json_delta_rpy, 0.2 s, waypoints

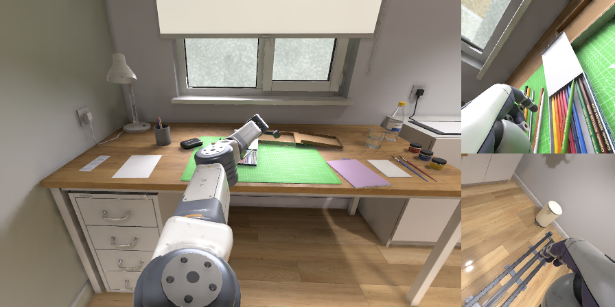R 616 -104 300, 0 0 -100, 100 0 0, 96, tips 15 -12 123, 21 106 124, 4 106 125, -13 107 122, -28 104 102. L 390 943 52, -19 29 -94, -21 -94 -25, 52, tips 15 -1 124, 15 -92 125, 6 -43 74, -10 -40 66, -21 -39 60. Base. Head 73 26. Camera 77 88 470, 27 86 -43, 96 -29 0

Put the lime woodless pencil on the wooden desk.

{"right": {"position": {"x": 0.3, "y": 0.3, "z": -0.1}}, "left": {"position": {"x": -1.2, "y": -0.7, "z": -6.0}, "grip": 0.53, "thumb": {"thumb_x": 1.2, "thumb_y": -1.2, "thumb_z": 0.4}, "index": {"index_x": 0.2, "index_y": 0.0, "index_z": 0.6}, "middle": {"middle_x": 0.0, "middle_y": 0.0, "middle_z": -0.1}, "ring": {"ring_x": -0.1, "ring_y": -0.1, "ring_z": 0.8}, "little": {"little_x": 0.2, "little_y": -0.1, "little_z": -0.1}}, "base": {"forward": 0.2, "left": -0.1, "turn_left": 0.0}}
